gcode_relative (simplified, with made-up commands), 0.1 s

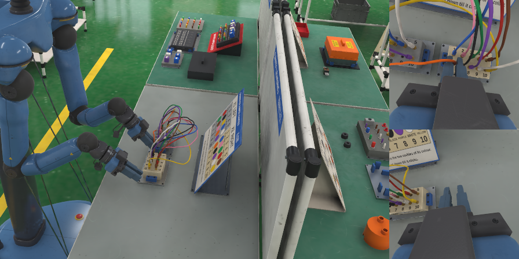R 486 -208 117, 82 0 -58, 0 -100 -1, 15. L 500 14 101, 65 0 -76, 0 -100 0, 8. Base. Camera 775 -1437 1189, -6 83 -56, 99 11 6

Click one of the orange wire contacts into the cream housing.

T2 G91 G1 X-0.4 Y-0.2 Z-1.7 A0.0 B0.0 C0.0 S4.3
